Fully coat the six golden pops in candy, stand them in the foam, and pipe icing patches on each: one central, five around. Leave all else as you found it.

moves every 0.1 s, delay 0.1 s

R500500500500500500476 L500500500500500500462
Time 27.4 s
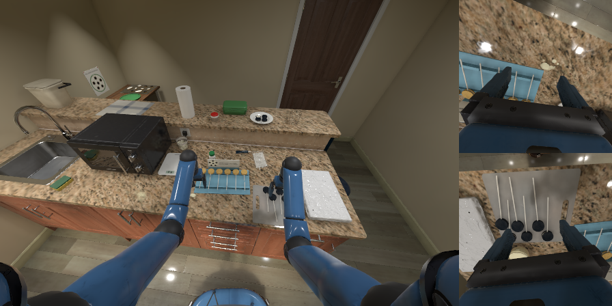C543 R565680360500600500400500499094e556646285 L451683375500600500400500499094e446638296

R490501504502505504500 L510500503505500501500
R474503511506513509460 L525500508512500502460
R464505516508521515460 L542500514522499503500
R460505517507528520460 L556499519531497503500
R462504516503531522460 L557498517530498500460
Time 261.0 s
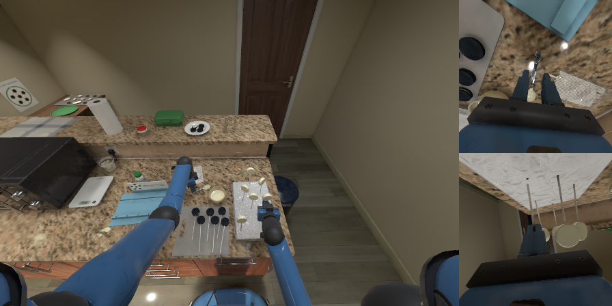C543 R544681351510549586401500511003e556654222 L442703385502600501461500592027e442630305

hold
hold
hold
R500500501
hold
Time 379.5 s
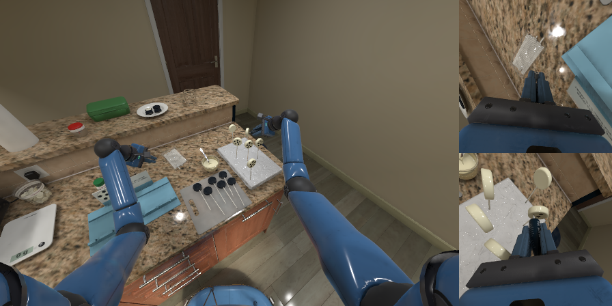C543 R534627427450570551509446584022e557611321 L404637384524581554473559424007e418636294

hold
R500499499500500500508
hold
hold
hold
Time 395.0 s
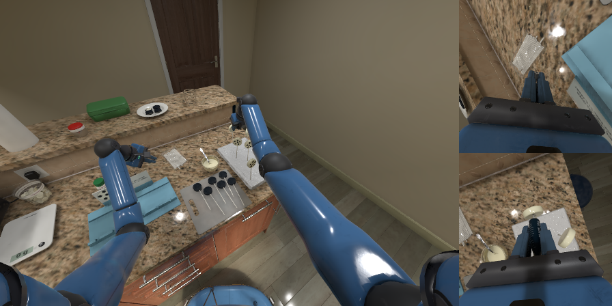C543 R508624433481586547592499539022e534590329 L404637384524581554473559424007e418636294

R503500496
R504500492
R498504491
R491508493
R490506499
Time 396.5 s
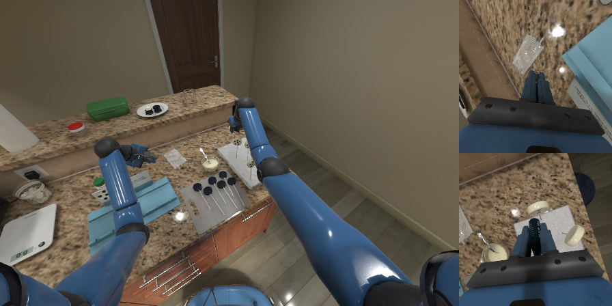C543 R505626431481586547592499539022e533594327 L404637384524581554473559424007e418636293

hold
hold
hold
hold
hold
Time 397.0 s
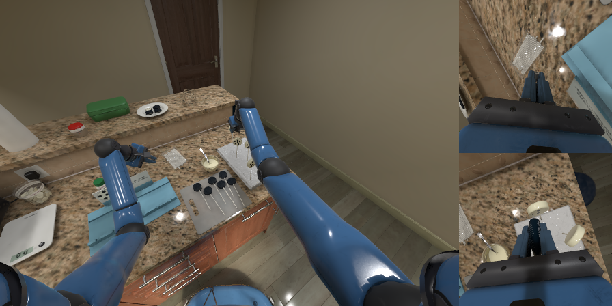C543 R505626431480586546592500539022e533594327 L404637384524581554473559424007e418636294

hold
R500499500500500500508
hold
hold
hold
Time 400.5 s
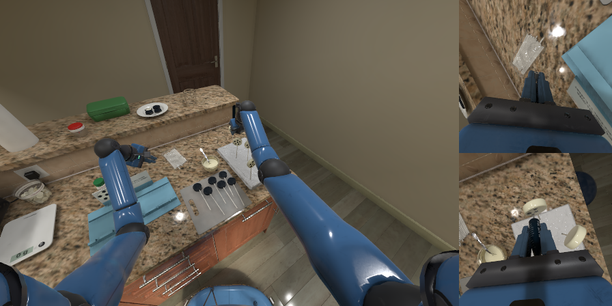C543 R507630430480586547592500539022e534598326 L404637384524581554473559424007e418636293

R511499508
R506499510
R500500508
R498500504
hold
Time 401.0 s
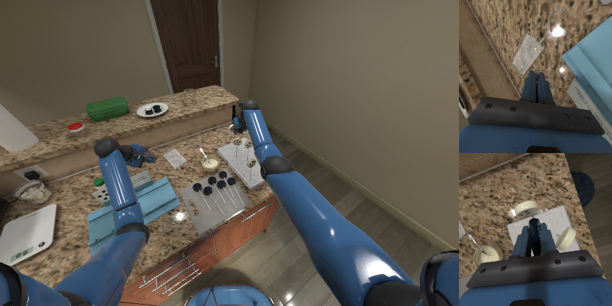C543 R510630434480586546592500539022e535591329 L404637384524581554473559424007e418636293

hold
hold
R500499500500500500505
hold
hold
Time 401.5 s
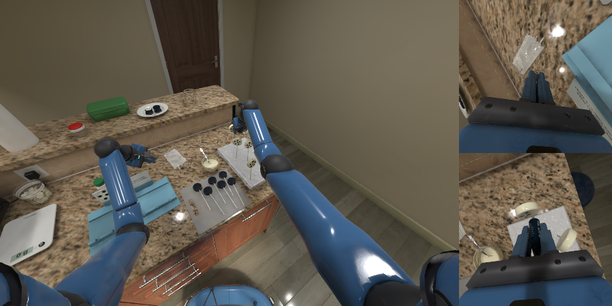C543 R510630434480586546592500539022e535591329 L404637384524581554473559424007e418636294

hold
hold
hold
hold
R501500500500500500508
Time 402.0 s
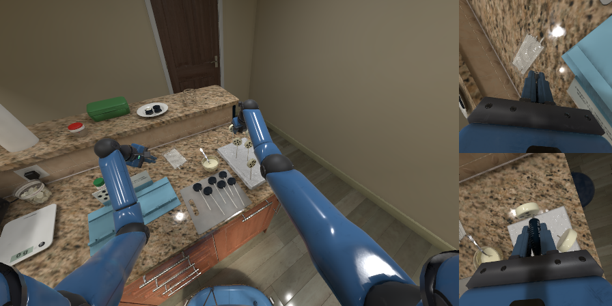C543 R510630434480586546592500539022e535591329 L404637384524581554473559424007e418636294

hold
hold
R500499499
hold
hold
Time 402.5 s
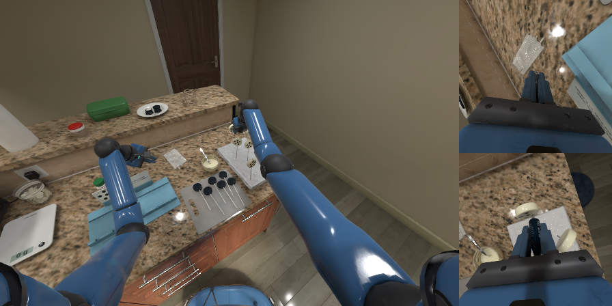C543 R510630434480586546592500539022e535591329 L404637384524581554473559424007e418636293

hold
hold
R502499496
R505498493
R505492496
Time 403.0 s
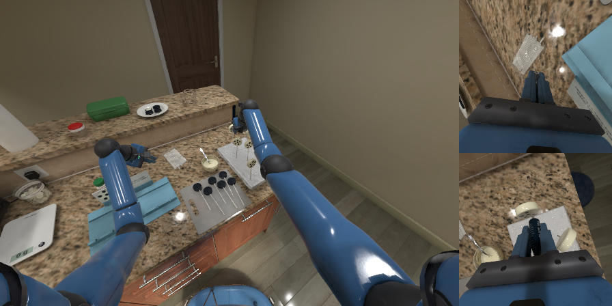C543 R510630433480586546592500539022e536593328 L404637384524581554473559424007e418636293

R503486503
R500489506
R497496506
hold
R499500501
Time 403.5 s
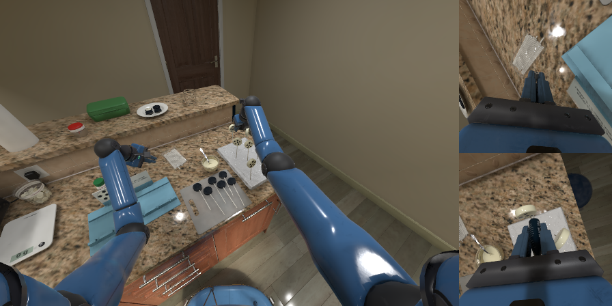C543 R511626435480586546592500539022e536588330 L404637384524581554473559424007e418636293

hold
hold
R500499500500500500505
hold
hold
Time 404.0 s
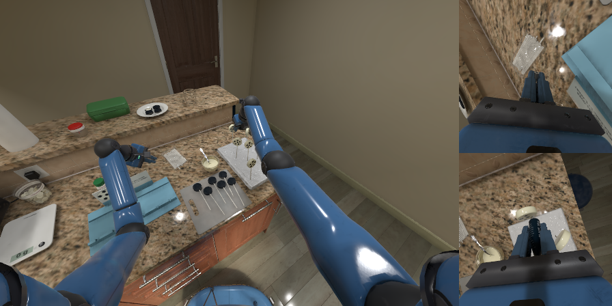C543 R511626435480586546592500539022e536588330 L404637384524581554473559424007e418636294

hold
hold
hold
R500499499500500500508
hold
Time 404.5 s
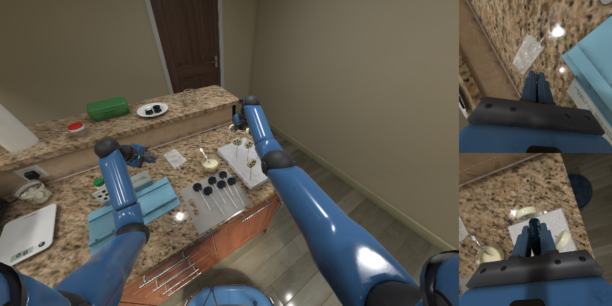C543 R511626435480586546592500539022e536588330 L404637384524581554473559424007e418636294

hold
hold
hold
hold
R503499487496489494500 L514496508501505494500
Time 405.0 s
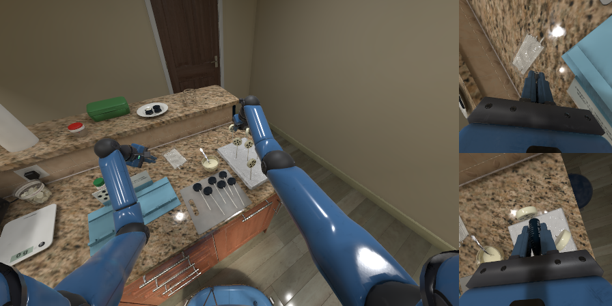C543 R511626435480586546592500539022e536588330 L404637384524581554473559424007e418636293

R505498475493478489500 L530493517502511486500
R499497475498471487500 L540491523501515477500
R491497479504467488500 L544488524500517470500
R487497485513469489500 L544487523497515467500
R488496490521473491500 L540487521495512467500
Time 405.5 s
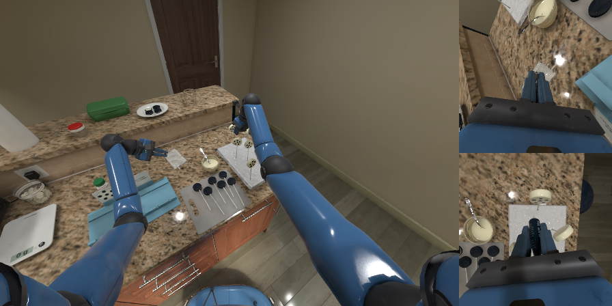C543 R509624424480590538563483575022e535599326 L422633395564563544480568430007e415626303

R488495493527477493500 L536487519495508472500
R488494494530479493500 L530489516495505479500
R488493493531479490500 L518493509497503488500
R486493492530479487500
R484493491528479483500
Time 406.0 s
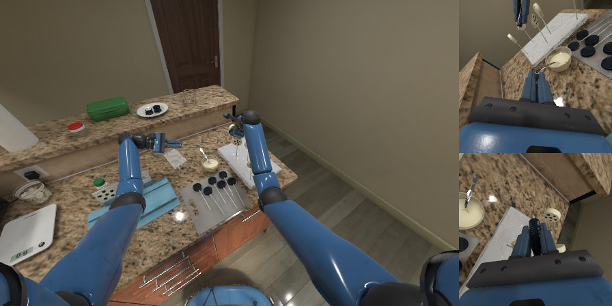C543 R502622420471566569522434572022e535624310 L437628403588537530498566425007e415617311

R482493489527479480500
R482493489526480478500
R482493489526482477500
R481493488525483476500
R480493487524483475500
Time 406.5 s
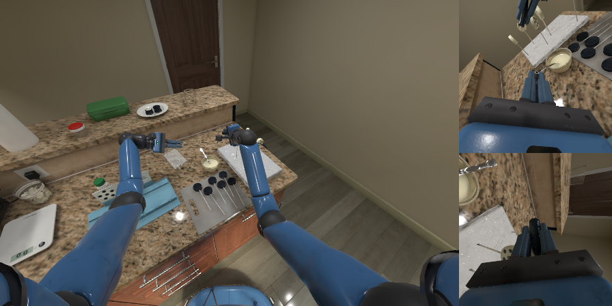C543 R494618415464543583473410535022e534634301 L437628403588537530498567425007e415617311

R478493486524484474500
R476493485525486473500
R473493483525486473500
R470492481525486473500
R465492478525487473500
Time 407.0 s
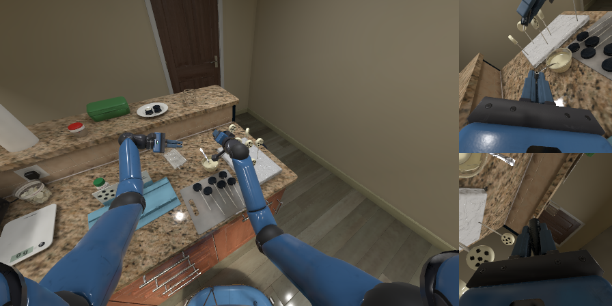C543 R479614407455522587426437477022e532641290 L437628403588537530498567425007e415617311

R459492476525487474500
R451493473523487476500
R446496472520487479500
R448502480513489484500
R456507490506492490500
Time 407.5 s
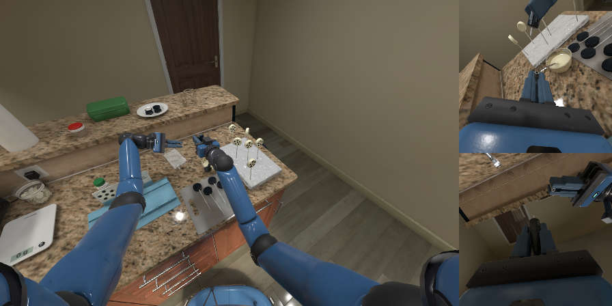C543 R454611393441509580419491442022e524641285 L437628403588537530498567425007e415617311

R470512501500495493500
R484514508497498496500
R494509507497499498500
hold
R501499500
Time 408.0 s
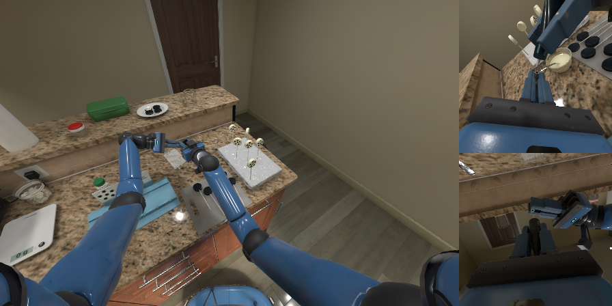C543 R442617394437516576423498437022e520638288 L437628402588537531498567425007e415617311

hold
R500500500
R498502502500499498500
R495504503500498495500
R495505504499498496500
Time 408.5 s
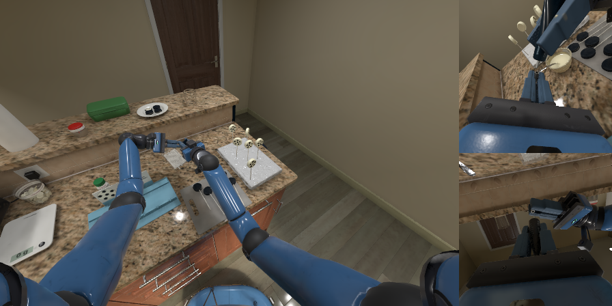C543 R441617395437517576423500436022e520637289 L437628403588537531498567425007e415617311

R495506505
R496506506
R496504505
R498502502
R499501500501500500508 L501500500
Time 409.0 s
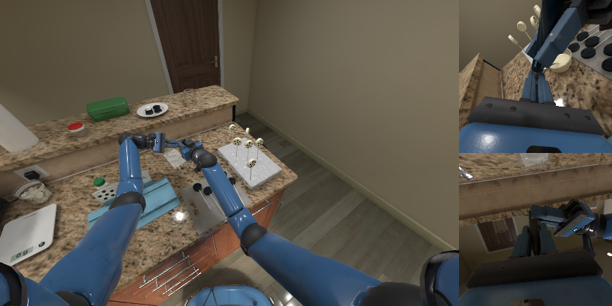C543 R439620398437519575424502435022e518635291 L437628403588537531498567425007e415617311

hold
hold
hold
hold
hold
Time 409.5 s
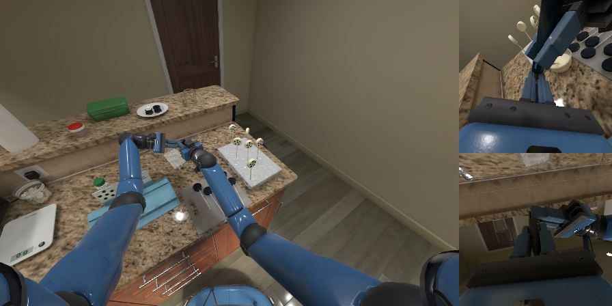C543 R439620398437519575424502435022e518635291 L437628403588537530498567425007e415617311

R500499499499499500507
hold
R499500500500500500500
hold
R498501501
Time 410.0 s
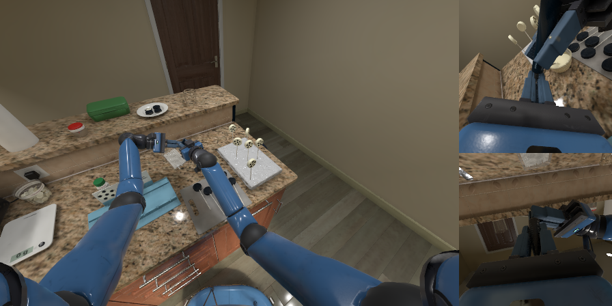C543 R439620398437519575424502435022e518635291 L437628403588537531498567425007e415617311

R498502502
R498503502
R498503502
R497504502
R497504502
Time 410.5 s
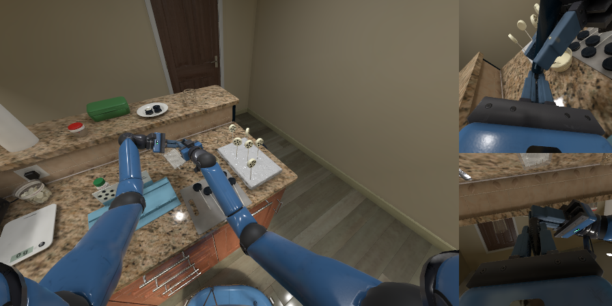C543 R438621399437519575424502435022e518635291 L436629403588537531498567425007e415617311

hold
hold
R499502500
R500500499
R501499498
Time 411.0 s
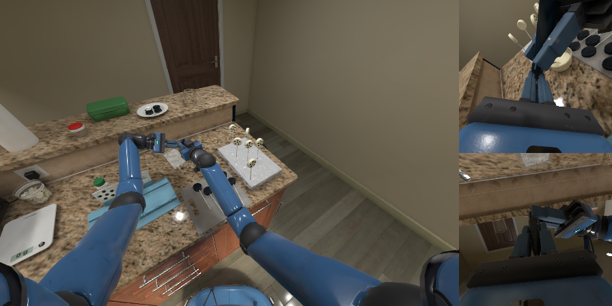C543 R438621399437519575424502435022e518635291 L437629403588537531498566425007e415617311

R501499497
R501499498
hold
hold
R499500499500499500514
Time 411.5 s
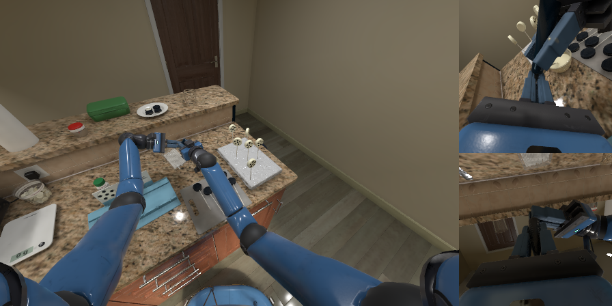C543 R439620398437519575424502435022e518635291 L437628402588537530498567425007e415617311

R499501500
hold
R500501498
R505505494
R510511489
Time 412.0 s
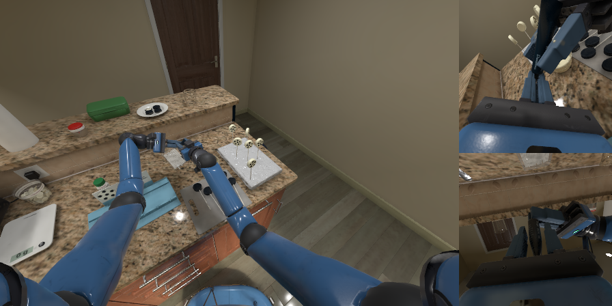C543 R439621398436519575424502435036e519636290 L437628403588537530498567425007e415617311

R517515485499500500500
R525517483 L499500501501500501500
R535516485 L493503510507499509500
R541513487 L486507521513499517500
R538510491 L483509524516500521500
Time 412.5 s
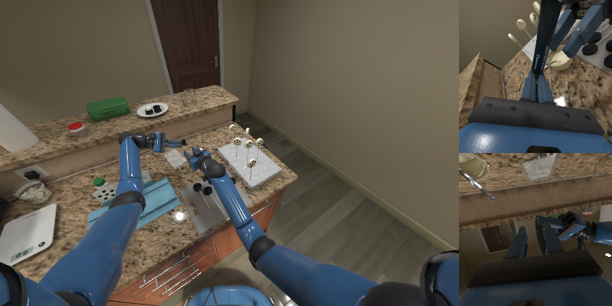C543 R450629390436520574424502435036e527644282 L436629405586540533495570429007e415616312

R528507494501500500500 L482509523518502523500
R514502497 L482509521518503524500
R504500499 L483508519518504524500
L484508517517506524500
L484507516516507525500
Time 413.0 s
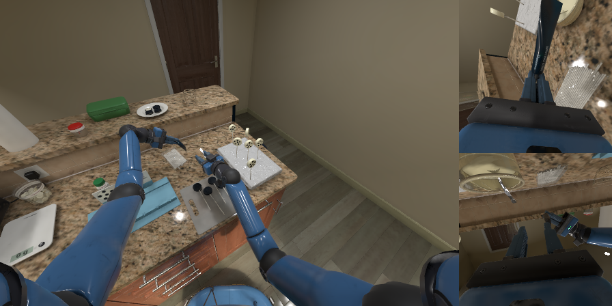C543 R462632387436519575424502435036e534648276 L425635418564561547455579459007e416610316

L484506515514508525500
L484506514513508525500
L483507513513509526500
L483507512512510526500
L482507511510511526500
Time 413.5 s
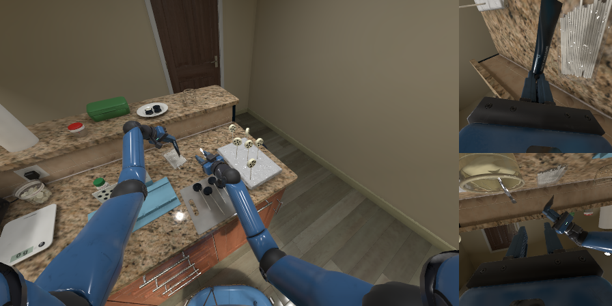C543 R462632387436519575424502435036e534648276 L416639426540572557417555489007e418608318

R500500500 L481507509508511527500
L481507506506512527500
L481507503505513526500
L481508498503514526500
L480508494500515526500
